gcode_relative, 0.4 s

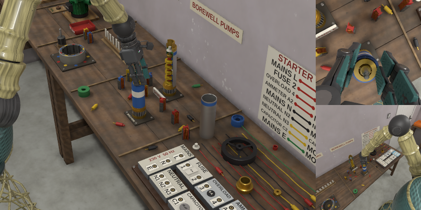R 682 -208 196, 14 -24 -96, -86 -51 0, 38. Base. Camera -387 -1409 1248, 56 58 -59, 72 -70 -1

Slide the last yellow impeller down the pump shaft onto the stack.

G91 G1 X-0.4 Y0.0 Z1.0 A0.0 B0.0 C0.0 S57.1
